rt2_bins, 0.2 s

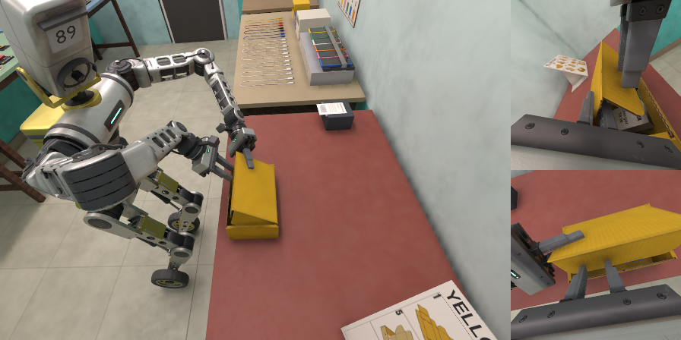R 434 -84 136, 61 0 -79, 0 -100 0, 32. L 497 -61 133, 28 -94 -21, -58 1 -82, 9. Base. Camera 573 -571 731, -7 64 -77, 100 3 -7

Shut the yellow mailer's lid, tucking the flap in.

0 121 128 114 129 107 128 181 122 128 117 128 95 128 255 128 128 128
